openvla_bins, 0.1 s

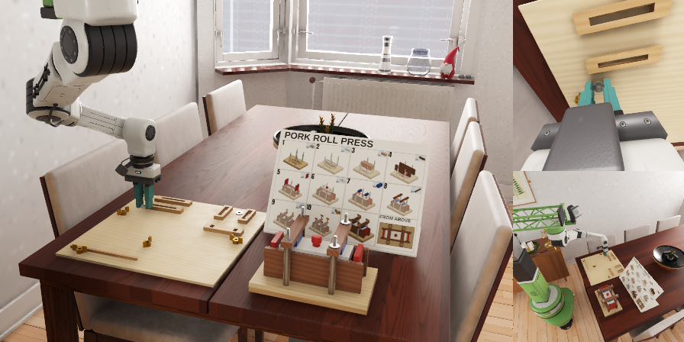R -335 97 1671, -2 94 34, 95 13 -30, 21. Base. Camera 694, 2 -94 -33

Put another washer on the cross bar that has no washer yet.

137 124 116 128 128 128 0 128 128 128
